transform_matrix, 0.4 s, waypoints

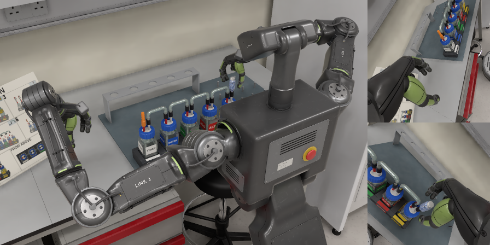R 398 -115 234, 0 3 -100, 97 25 1, 51, tips 15 14 125, 24 79 125, 6 80 126, -10 40 66, -21 40 59. L 309 478 281, -1 1 -100, -70 71 1, 60, tips 15 -9 124, 24 -85 125, 6 -85 126, -10 -40 66, -22 -40 59. Base. Camera -669 663 1038, 70 -38 -60, -49 -87 -2
right matrix: -0.255 0.967 -0.001 0.398 0.967 0.255 0.028 -0.115 0.027 0.006 -1.000 0.234; gripper: 0.051; thumb: 0.015 0.014 0.125; index: 0.024 0.079 0.125; middle: 0.006 0.080 0.126; ring: -0.010 0.040 0.066; little: -0.021 0.040 0.059
left matrix: -0.713 -0.701 -0.011 0.309 -0.701 0.713 0.009 0.478 0.001 0.014 -1.000 0.281; gripper: 0.060; thumb: 0.015 -0.009 0.124; index: 0.024 -0.085 0.125; middle: 0.006 -0.085 0.126; ring: -0.010 -0.040 0.066; little: -0.022 -0.040 0.059
base: 0.000 0.000 0.000

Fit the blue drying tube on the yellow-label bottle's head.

right matrix: -0.289 0.957 0.006 0.394 0.957 0.289 0.026 -0.126 0.023 0.013 -1.000 0.274; thumb: 0.015 0.015 0.125; index: 0.024 0.080 0.125; middle: 0.006 0.080 0.125; ring: -0.010 0.040 0.065; little: -0.021 0.039 0.059
left matrix: -0.713 -0.701 -0.012 0.309 -0.701 0.713 0.009 0.478 0.002 0.015 -1.000 0.281; thumb: 0.016 -0.009 0.124; ring: -0.010 -0.040 0.065; little: -0.021 -0.040 0.059
